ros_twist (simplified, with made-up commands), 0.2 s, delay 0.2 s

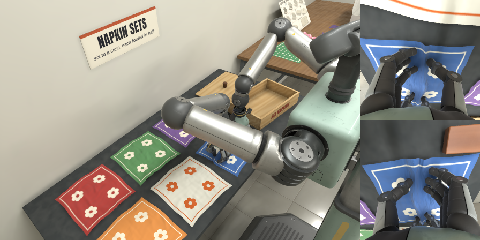R 420 -78 18, 0 0 -100, -100 1 0, 26, tips 0 -25 145, 23 27 146, 0 19 147, -23 14 147. L 419 84 18, -1 0 -100, 100 0 -1, 34, tips 0 23 145, 23 -15 147, 0 -28 147, -23 -10 147. Base. Camera -49 758 934, 55 -53 -64, -74 -67 -9

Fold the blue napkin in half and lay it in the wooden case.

right_twist: {linear: {x: 0.000, y: 0.000, z: 0.000}, angular: {x: 0.00, y: 0.00, z: 0.00}}
right_gripper: {position: 0.025}
right_thumb: {thumb_x: 0.000, thumb_y: 0.000, thumb_z: 0.000}
right_index: {index_x: 0.000, index_y: 0.000, index_z: 0.000}
right_middle: {middle_x: 0.000, middle_y: 0.023, middle_z: -0.004}
right_ring: {ring_x: 0.000, ring_y: -0.014, ring_z: 0.000}
left_twist: {linear: {x: 0.000, y: 0.000, z: 0.000}, angular: {x: 0.00, y: 0.00, z: 0.00}}
left_gripper: {position: 0.034}
left_thumb: {thumb_x: 0.000, thumb_y: 0.000, thumb_z: 0.000}
left_index: {index_x: 0.000, index_y: 0.016, index_z: -0.003}
left_middle: {middle_x: 0.000, middle_y: 0.000, middle_z: 0.000}
left_ring: {ring_x: 0.000, ring_y: -0.001, ring_z: -0.003}
cmd_vel: {linear: {x: 0.000, y: 0.000}, angular: {z: 0.00}}
